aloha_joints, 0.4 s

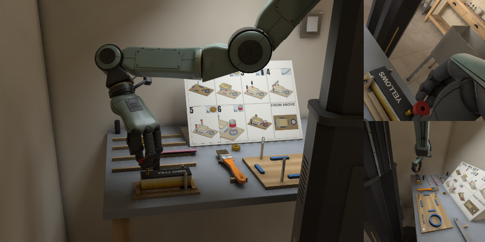R joints -91 32 58 29 -114 -125, -9 490 97, 0 0 -100, -73 -68 0, 22, tips 19 34 149, 30 76 150, 8 76 150, -13 52 68. Torso joints 824. Base. Camera -764 297 472, 93 12 -33, 13 -99 1
[-1.590, 0.555, 1.019, 0.515, -1.983, -2.189, 0.19, 0.019, 0.034, 0.149, 0.030, 0.076, 0.150, 0.008, 0.076, 0.150, -0.013, 0.052, 0.068, 0.824, 0.000, 0.000, 0.000]

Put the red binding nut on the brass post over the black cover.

[-1.591, 0.560, 0.967, 0.476, -1.977, -2.274, 0.06, 0.021, 0.043, 0.147, 0.030, 0.072, 0.149, 0.007, 0.071, 0.148, -0.013, 0.051, 0.068, 0.824, 0.000, 0.000, 0.000]
